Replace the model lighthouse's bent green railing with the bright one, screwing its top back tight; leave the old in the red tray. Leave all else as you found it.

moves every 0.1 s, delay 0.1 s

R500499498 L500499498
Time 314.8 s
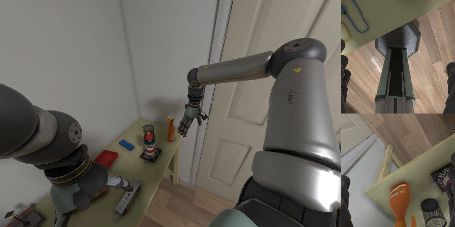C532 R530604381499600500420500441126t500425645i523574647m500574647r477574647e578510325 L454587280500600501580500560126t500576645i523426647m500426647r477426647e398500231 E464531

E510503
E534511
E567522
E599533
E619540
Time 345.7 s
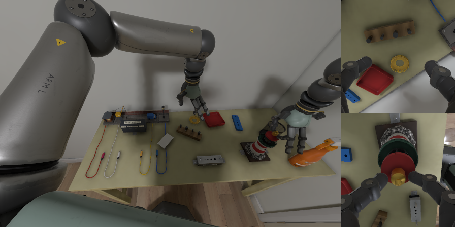C547 R621610323500600500481501402026t500477645i523600631m500521647r477599632e628513252 L522600354501600501427500568070t500545645i523399631m500457647r477399630e458512317 E510546

R499500499501554500500i500502498
R499500499500555500500
R498499499500554500500e498500504
R498499499500554500500
R498498499500555500500e497498504
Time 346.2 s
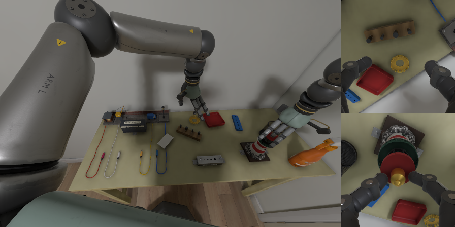C547 R621611323500600501407500464026t500477645i523602629m500521647r477603629e630516251 L522600354500600501427500568070t500545645i523399631m500457647r477399630e458513317 E510546

R499499499500555500500
R499499500500554500500
R499500500500554500500e498499504
R499500499500554500500
R498499499501554500500t500501500m500498500
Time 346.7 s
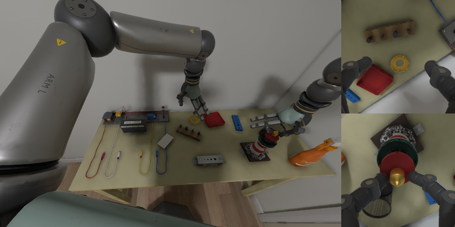C547 R621611323500600500421500561026t500477645i523602629m500521647r477603629e629516252 L522600354500600501427500568070t500545645i523399631m500457647r477399630e458513317 E510546

R499499499501552500500t500504500m500495500e500503502
R499499499500546500500t500508500e495495504
R499498499500528500500t500504500m500495500
R498498499500510500500t500499500m500495500
Rm500495500
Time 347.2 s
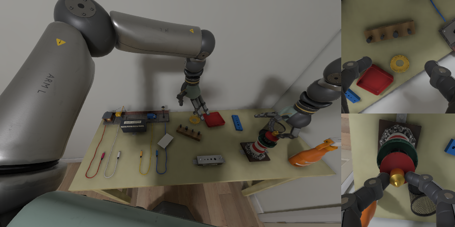C547 R621611324500600501474499597017t500480645i523602629m500516647r477603629e629515252 L522600354500600501427500568070t500545645i523399631m500457647r477399630e458512317 E510546

Rt500508498i500498502m500491497r500498502
R499499499500497500500t500515495i500495504m500483492r500494505
R499499498500480500500t500520492i500494505m500476487r500494505
R498498499500460500500i500494505r500494505
R498498499500449499500t500519492i500494505m500475487r500494505
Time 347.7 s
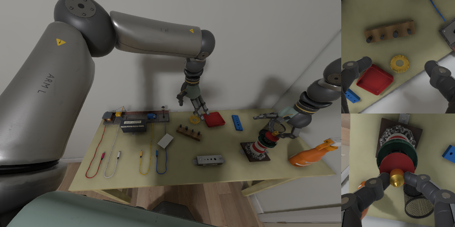C547 R621611323499600501455499589013t500482645i523598633m500513646r477598633e629515252 L522600354500600501427500568070t500545645i523399631m500457647r477399630e458512317 E510546

R498498499500446499500i500493505r500493505
R499498499500445500500i500493504r500493505
R499498499500444500500i500493504r500493504
R499498499500445500500i500493504r500493504
R499498499500445500500i500493504r500494503
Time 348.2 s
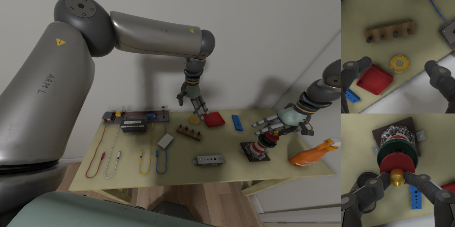C547 R621611323500600501400500498013t500483645i523587641m500513646r477586641e624508253 L522600354500600501427500568070t500545645i523399631m500457647r477399630e458512317 E510546

R499498499500445500500i500493504r500494503e495495503
R499498499500445500500i500493503r500494503e498499503
R499498499500445500500e500501503
R499498499501445500500e499500503
R499498499501445500500e499501502
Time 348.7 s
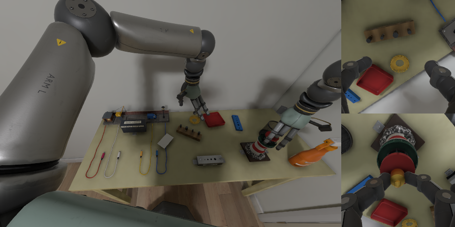C547 R621611323499600501451500413013t500483644i523577645m500514646r477579645e623506252 L522600354500600501427500568070t500545645i523399631m500457647r477399630e458513317 E510546

R499498499500445499500e498500503
R499498499500444499500e499501504
R499498499500444500500e499500504
R499498499500445500500e499501503
R499498500500444500500e498500503
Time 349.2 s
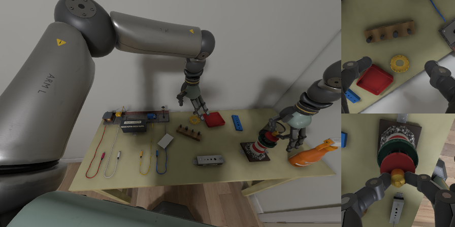C547 R622611323500600500549500413013t500483644i523577645m500514646r477579645e623506253 L522600354500600501427500568070t500545645i523399631m500457647r477399630e458513317 E510546

R499498500500444500500e499501503
R499497500501445500500e499499502
R499496499501445500500
R499496499500445500500
R499495500500447500500e489491506
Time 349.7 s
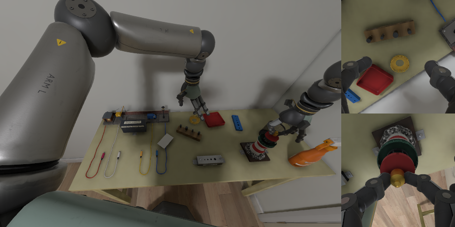C547 R622611323500600501599500488013t500483645i523577645m500514646r477579645e622505253 L522600354500600501427500568070t500545645i523399631m500457647r477399630e458513317 E510546

R499495500500452500500e491492504
R499495499501471500500
R499495499501490500500
hold
hold
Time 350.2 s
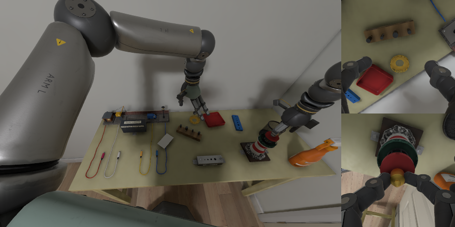C547 R622610323500600501591500542013t500483645i523577645m500514646r477579645e619501253 L522600354500600501427500568070t500545645i523399631m500457647r477399630e458512316 E510546

R498499499500500500500
hold
hold
hold
R499496499500502500500t500515494m500478490r500499500
R499495499500504499500t500507498m500490497
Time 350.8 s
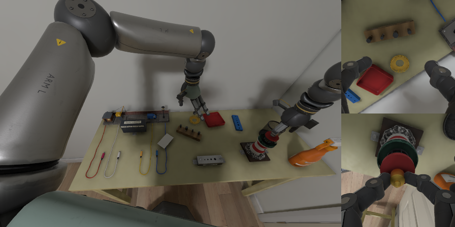C547 R622611323499600501591500542013t500483645i523577645m500514646r477579645e619501253 L522600354500600501427500568070t500545645i523399631m500457647r477399630e458513317 E510546

R499495499500505499500t500499500m500500501r500501500
R499496499500508500500m500501500r500501500
R499497499500523500500
R498499499500540500500t500500499m500500499
R499500498500550500500t500498499i500502499m500502499r500501499
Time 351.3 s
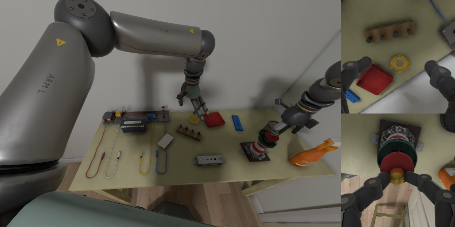C547 R622609323500600501599500516018t500481645i523577645m500516647r477579645e620503253 L522600354501600501427500568070t500545645i523399631m500457647r477399630e458513317 E510546

R499500498500553500500t500495500i500507497m500506499r500506497
R498500498500554500500i500513493r500514492e510514501
R498499499500555500500t500497500i500514492m500504500r500516491
R499499499500555500500t500499500i500513491r500513491
R498499499500554500500i500510493r500510492
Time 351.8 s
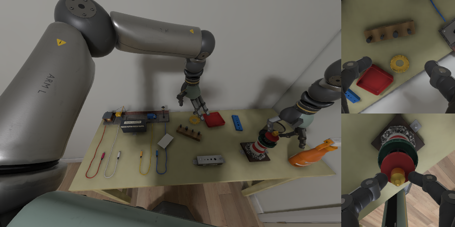C547 R622610323500600501574501432027t500477645i523589639m500521646r477591638e625508252 L522600354500600501427500568070t500545645i523399631m500457647r477399630e458513317 E510546

R498500499500555500500i500508495r500507494
R498500499500554500500i500505496e507513502
R498499499500554500500i500504497
R499499499500554500500
R499499499500555499500r500501499
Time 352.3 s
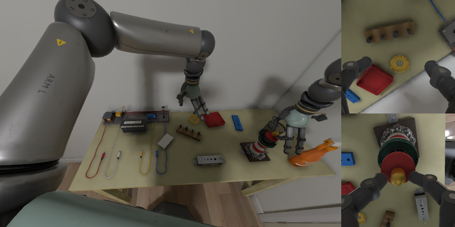C547 R621610323499600501472501404027t500476645i523602630m500521646r477602630e629514251 L522600354500600501427500568070t500545645i523399631m500457647r477399630e458513317 E510546

R498499499500555499500
R498499499500554500500e500502503
R499499499501555500500
R499499499500554500500e498499503
R498500499500554500500
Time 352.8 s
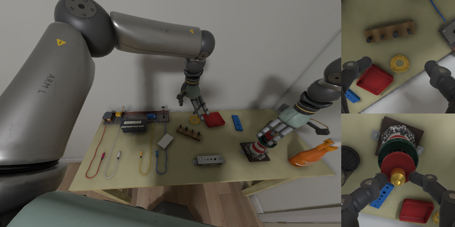C547 R622611323500600501403500475027t500476645i523602629m500521646r477602629e630516251 L522600354501600501427500568070t500545645i523399631m500457647r477399630e458513317 E510546

R498499500500554500500
R499499499500555500500e498499503
R499499499500554500500
R499499499501554500500t500501500m500499500e499501503
R499499499501552500500t500505500m500496500
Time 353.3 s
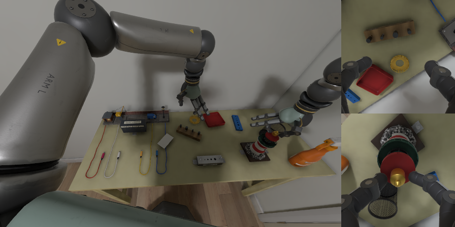C547 R621611323500600501427499569027t500476645i523602629m500521646r477602629e630516251 L522600354500600501427500568070t500545645i523399631m500457647r477399630e458512317 E510546

R499499499500547500500t500508500m500492500e496496504
R499499499500529500500t500502500m500499500
R498498500500510500500t500505498i500499501m500492497r500498502
R498499499t500511496i500496503m500485494r500495504
Rt500517493i500493506m500476489r500494505
